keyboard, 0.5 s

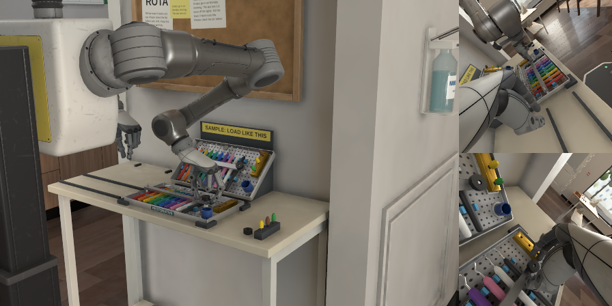R -75 497 1431, -1 100 0, 92 1 -40, 39, tips 14 24 134, 25 79 135, 7 79 135, -11 43 71. L -343 428 1654, 0 100 0, -81 0 59, 4, tips 16 -35 134, 17 -61 136, 7 -49 68, -11 -47 61. Camera 545, 0 25 97, 100 1 0

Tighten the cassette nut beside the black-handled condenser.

R> r1 q56
